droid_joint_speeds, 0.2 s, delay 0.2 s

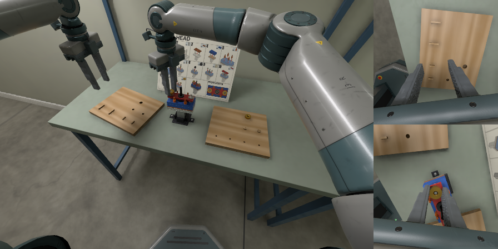R joints 100 0 -94 68 -79 91 -161, 656 89 1013, 0 -1 -100, 75 -67 0, 25. L joints 107 49 -100 86 101 -94 112, 656 373 1046, 0 0 -100, 97 -24 0, 52. Torso joints 678. Base. Head 2 49. Camera 135 5 1399, 65 2 -76, 3 -100 0

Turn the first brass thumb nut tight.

[0.04, -0.01, -0.07, -0.02, 0.07, -0.05, 1.41, 1.00, 0.00, 0.00, 0.00, 0.00, 0.00, 0.00, 0.00, 0.59, 0.001, 0.000, 0.000, 0.00, 0.00, 0.00]
